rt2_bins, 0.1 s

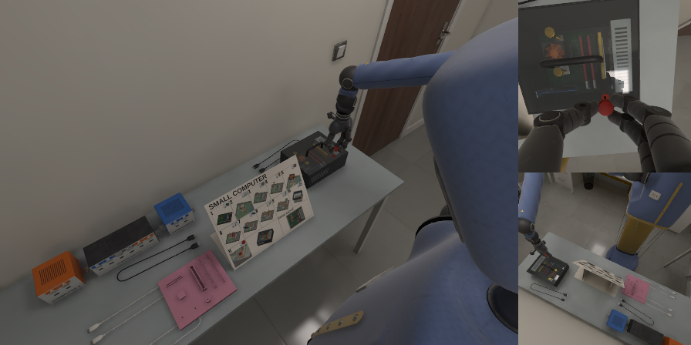R 656 -695 153, -1 0 -100, -24 -97 0, 14, tips 0 -20 176, 15 17 178, -15 16 178. Base. Camera 135 196 1065, 52 -42 -74, -65 -76 -3

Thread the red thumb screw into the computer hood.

0 128 128 126 128 128 128 255 128 128 128 128 128 128 128 128 128 128 128 128
